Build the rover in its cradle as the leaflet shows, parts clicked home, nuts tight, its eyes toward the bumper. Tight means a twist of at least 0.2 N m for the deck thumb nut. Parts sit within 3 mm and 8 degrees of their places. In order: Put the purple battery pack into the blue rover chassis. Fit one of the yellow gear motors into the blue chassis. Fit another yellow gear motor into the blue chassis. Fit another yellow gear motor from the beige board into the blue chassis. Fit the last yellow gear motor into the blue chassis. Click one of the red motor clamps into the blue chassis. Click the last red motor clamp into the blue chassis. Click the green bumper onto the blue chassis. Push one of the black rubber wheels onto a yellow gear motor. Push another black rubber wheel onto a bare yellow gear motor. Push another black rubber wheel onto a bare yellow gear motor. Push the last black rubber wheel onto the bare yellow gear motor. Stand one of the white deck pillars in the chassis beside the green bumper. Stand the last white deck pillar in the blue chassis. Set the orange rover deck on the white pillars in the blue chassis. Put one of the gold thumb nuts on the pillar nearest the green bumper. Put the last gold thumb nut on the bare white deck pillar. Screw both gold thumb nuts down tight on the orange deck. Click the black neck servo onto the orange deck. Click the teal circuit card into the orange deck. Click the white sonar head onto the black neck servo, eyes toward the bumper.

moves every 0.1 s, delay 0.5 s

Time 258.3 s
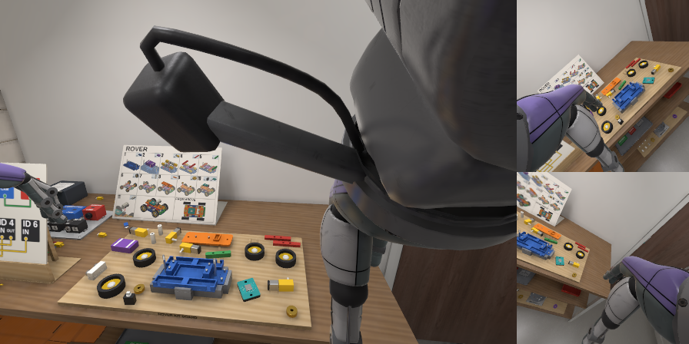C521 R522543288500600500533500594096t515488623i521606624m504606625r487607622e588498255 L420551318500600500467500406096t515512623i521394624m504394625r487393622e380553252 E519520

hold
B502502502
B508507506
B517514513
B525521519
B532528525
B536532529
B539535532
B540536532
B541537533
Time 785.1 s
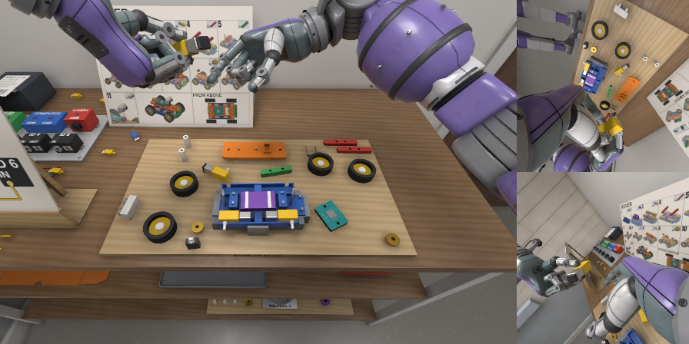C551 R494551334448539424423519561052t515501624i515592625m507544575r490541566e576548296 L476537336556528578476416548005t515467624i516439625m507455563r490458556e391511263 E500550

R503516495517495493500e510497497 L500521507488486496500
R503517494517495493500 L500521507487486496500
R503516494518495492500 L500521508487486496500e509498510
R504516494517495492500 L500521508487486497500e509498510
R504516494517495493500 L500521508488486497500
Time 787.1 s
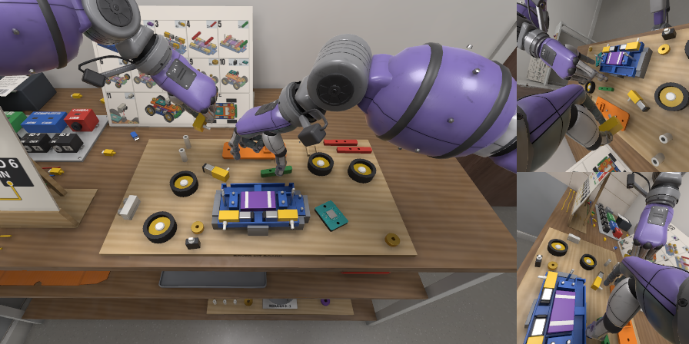C551 R503587326500600500410500544052t515501624i515592625m507544575r490541566e593548288 L473581353500589546409481536005t516467624i516439625m507455563r490457556e409517285 E500550

L498521512487486496500
L498521512487486496500
L498521512488487497500
L499522510491489498500
L499520507495493498500
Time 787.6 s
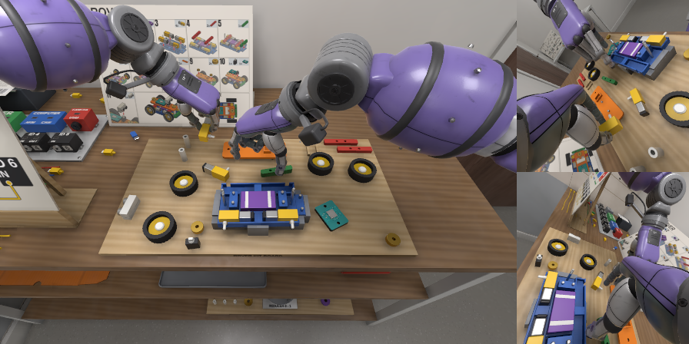C551 R503587326500600500410500544052t515501624i515592625m507544575r490541566e593548288 L472593358497598522401494512005t516467624i515439625m507455563r490457556e418526291 E500550

L499513503498496499500
hold
hold
hold
L502489499500497500500
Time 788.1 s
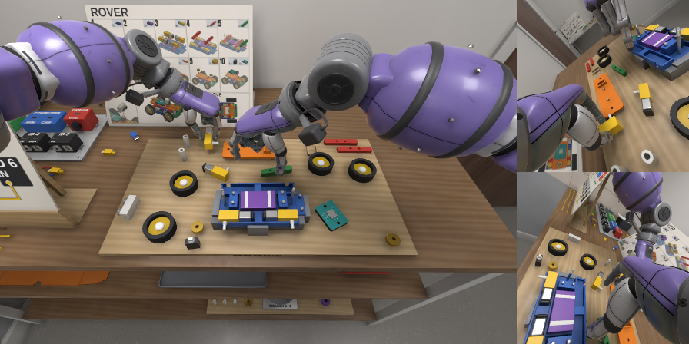C551 R503587326500600500410500544052t515501624i515592625m507544575r490541566e593548288 L472604363500600502400500492005t516467624i515439625m507455563r490457556e427537296 E500550

L505479496500493500500
L507476493500487500500
L508479490500482500500e478470490
L506482488500480500500e479470489
L502486487500480500500e480473487
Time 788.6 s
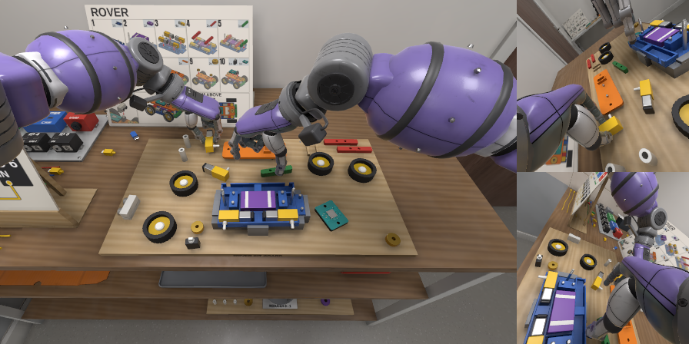C551 R503587326500600500410500544052t515501624i515592625m507544575r490541566e593548288 L472604363500600502401500489005t516467624i515439625m507455563r490457556e427536295 E500550

L495491486500480500500e481474487
L489492486500480499500e482476485
L485495485500480499500e482480484
L482498484499480500500e482481482
L481497485500480500500e484483483
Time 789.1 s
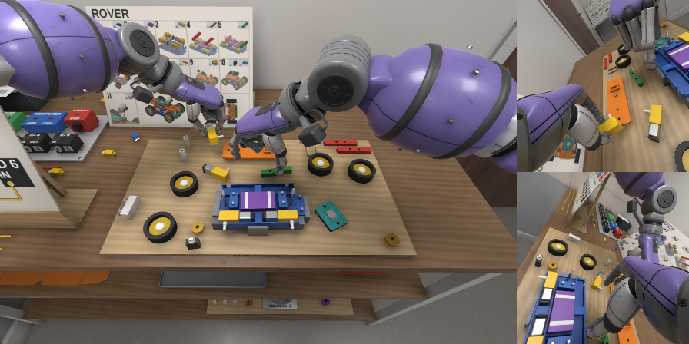C550 R503587326500600500410500544052t515501624i515592625m507544575r490541566e593548288 L475594358499600502408500460005t516467624i515439625m507455563r490457556e416523290 E500550

L481498486500480500500e485485483
L481501486499480500500e485495485
L480501488499479500500e482503484
L480505489500479500500t501473489i505526488e479515484
L480507491501479500500e480521485
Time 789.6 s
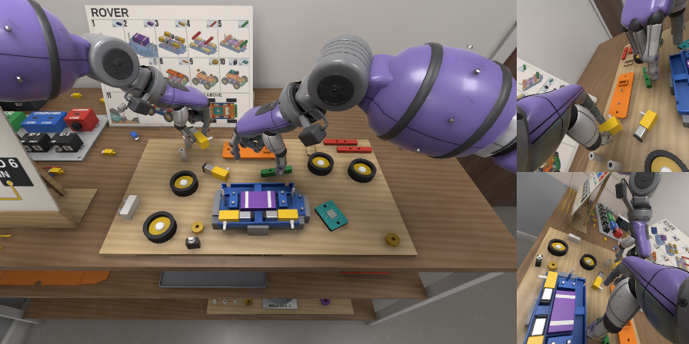C551 R503587326500600500410500544052t515501624i515592625m507544575r490541566e593548288 L468592351499600502426500433005t516467624i515439625m507455563r490457556e409514283 E500550

L480510493500480500500e483526488
L479512495500480500500e485526489
L479512496500480501500e490518492
L479514494500480501500
L480511495500480500500
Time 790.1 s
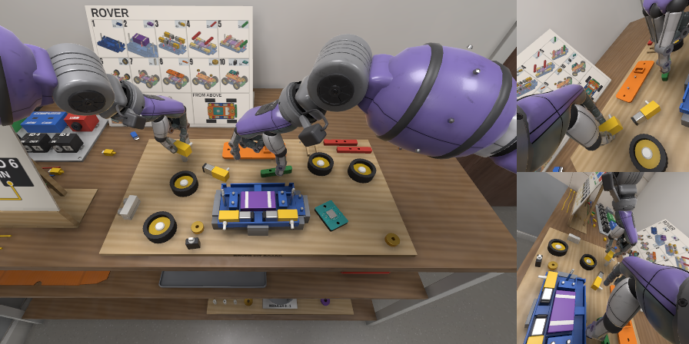C550 R503587326500600500410500544052t515501624i515592625m507544575r490541566e593548288 L458593344499600501454501411005t515467624i515439625m507455563r490457556e399513275 E500550

L481513494500481500500t505474489
L485516495500485500500
L490517497500490500500
L495511499500495501500
hold
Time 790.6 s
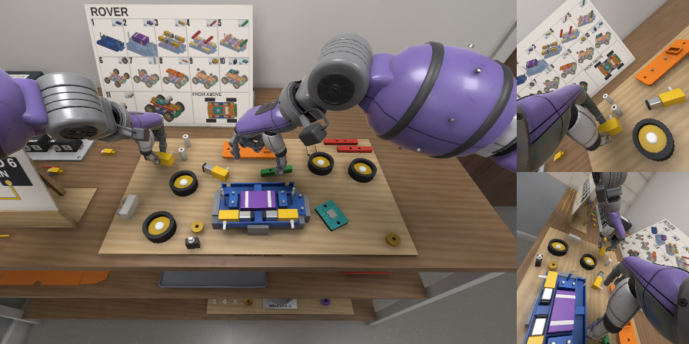C551 R503586326500600500410500544052t515501624i515592625m507544575r490541566e593548288 L446599341498600501493500400005t513467624i516439625m507455563r490457556e392524268 E500550

L500501500
L500501500500500500500
L500500500
hold
L500501500500498500500
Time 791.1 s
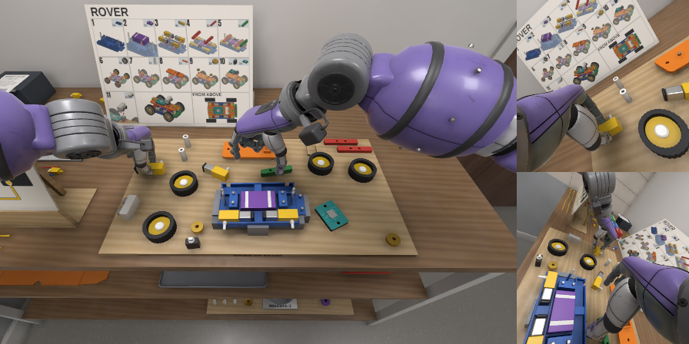C551 R503586326500600500410500544052t515501624i515592625m507544575r490541566e593548288 L441605339498600500509501400005t514467624i516439625m507455563r490457556e392528268 E500550

L501503500500496499500
L501504500500495499500
L501503500501496499500
hold
L500501499500499500500
hold
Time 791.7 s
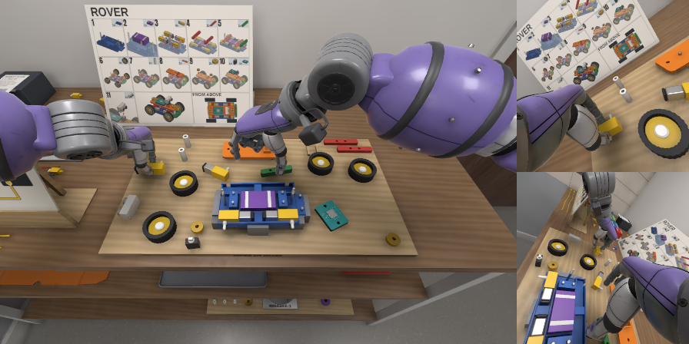C550 R503586326500600500410500544052t515501624i515592625m507544575r490541566e593548288 L441606339498600500511500401005t514467624i516439625m507455563r490457556e392528269 E500550

hold
R500494503495502502500 L500500500t503480492i503520492
R500488505489503505500 Lt501493498i501507498
R500484507485504507500 Lt500501500i500499500
R500483508484505507500e495494504 L500499500t500501500
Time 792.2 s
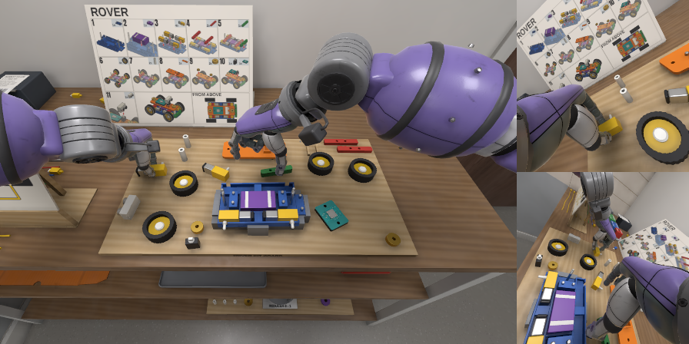C551 R503586326500600500410500544052t515501624i515592625m507544575r490541566e593548288 L442607339499600501516501401005t514467624i516439625m507455563r490457556e392529269 E500550

R500482508483505507500 Lt500501500i500498500
R500481507483505508500 Lt500502500i500498500
R500482506483505508500 L500499500t501506500i500495500m500500502r500501502
R500482506483505508500 L500496500i500495500r500501505
R500482506484505507500 L500493500500501500500i500497500m500501507r500503507
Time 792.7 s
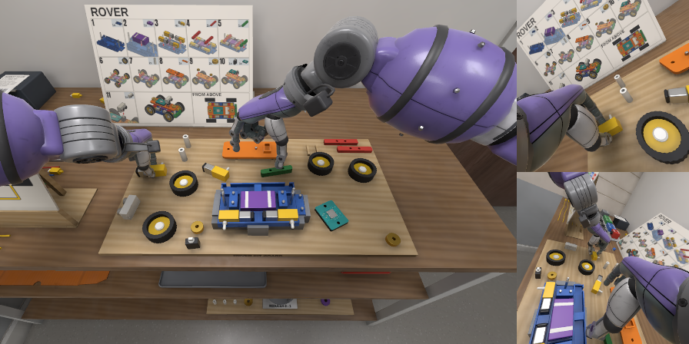C551 R503581328491598481413501549052t515501624i515592625m507544575r490541566e591547289 L442607339499600501516501401008t514469624i515437626m507455563r490457556e392529269 E500550

R501483506483505507500 L500491500500502500500t500501500m499500506r500502507
R501483506483505508500 L500490501500503499500m499500506
R501484506483505508500 L500489500499503499500t500501500i500499500m500500502r500500503
R500483505484504507500 L500490500499503500500m500500502
R500483505483504507500 L501492500m500500502e500494499
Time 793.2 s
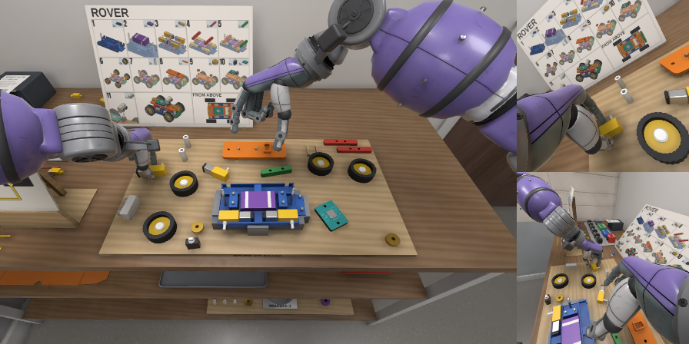C551 R502571330475586454417506555052t515501624i515592625m507544575r490541566e587546291 L442605339499600501515501401016t515475624i515432626m507455565r490458560e392528269 E500550

R500483505483505508500 L500495500500501500500e500494500
R500484505483505508500e496500502 Lm500500502
R501485504483505507500
R501480505484505507500 Lm500500502
R500486504483505507500 L500502500
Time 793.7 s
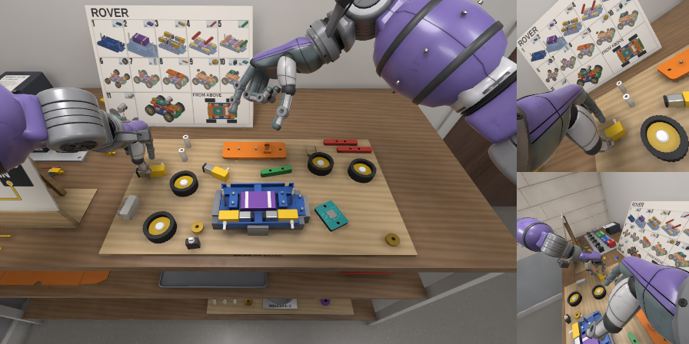C551 R502562332462567436420511559052t515501624i515592625m507544575r490541566e584547293 L442601339499600500511500401017t515475624i515431626m506456571r490460565e391527267 E500550

R500484504483505508500
R500484504483505508500
R500484504483505507500
R500485503483505507500
R500485504483505508500
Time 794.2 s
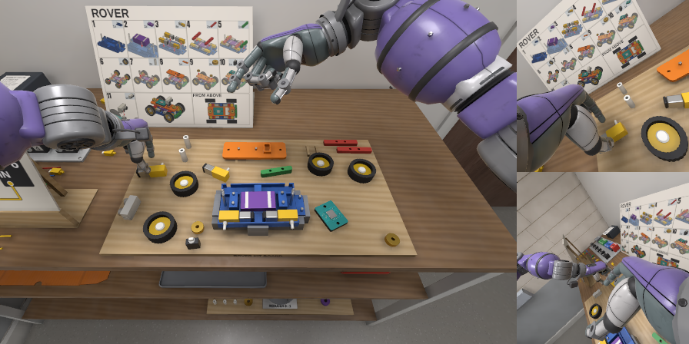C550 R501551335447536423424520561052t515501624i515592625m507544575r490541566e581547294 L442600339500600500510500401017t515476624i515431626m506456574r490460566e391525267 E500550

R500488505483505508500
R499492506484505507500
R498498507486504507500
R498504507489503505500
R499504505493502503500e495510499
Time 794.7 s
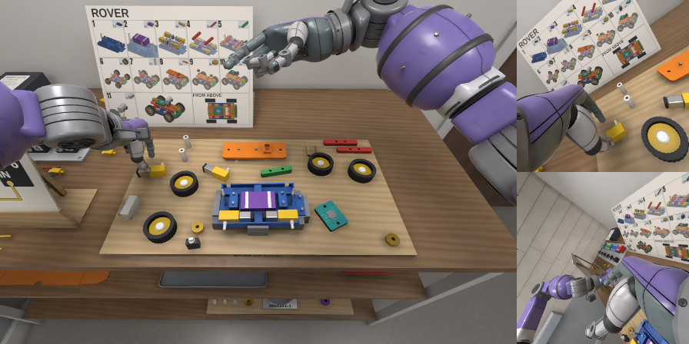C551 R501542336438503422426529561052t515501624i515592625m507544575r490541566e580550293 L442600339500600500510500401017t515476624i515431626m506456574r490460566e391525268 E500550

R499502502
hold
hold
L500508500500499500500
L499515500500498500500t500498500i499503500
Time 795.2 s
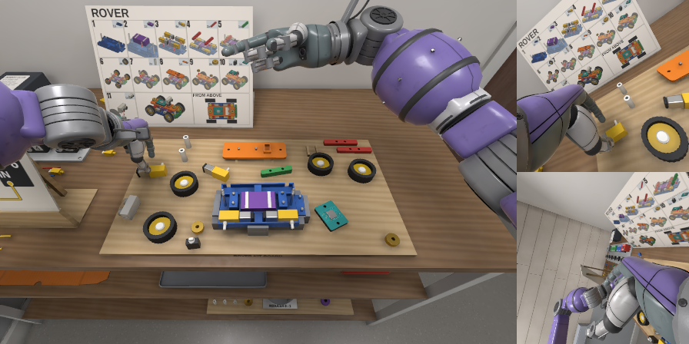C551 R500540340433480428427535558052t515501624i515592625m507544575r490541566e579555292 L442600339500600500510500401017t515476624i515431626m506456574r490460566e391525267 E500550

L499518500t500496500i499505500
L499515500i500506500
L500509500t500496501i501506500
Lt500497501i501506500
Lt500496500i500506500
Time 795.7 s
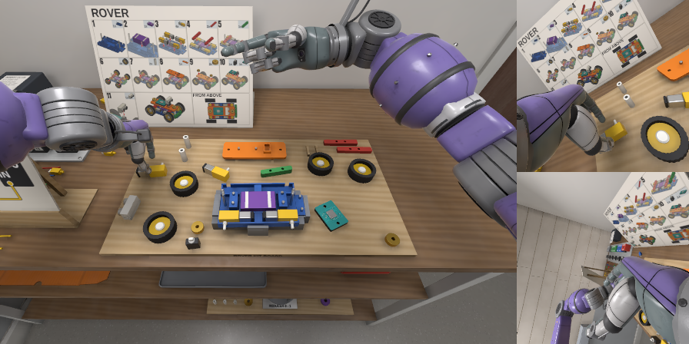C550 R500540340433480428427535558052t515501624i515592625m507544575r490541566e579556292 L442603339500600500512500401017t515475624i515431626m506456574r490460566e392526268 E500550

Lt500494500i500506500
Lt501493498i501507498
Lt502482494i503517493m500501497r500500498
R498500500 L500498500t503473489i505526488m500500497r500500497
R486501502 L501490499500503501500t503471488i505527487m500500497
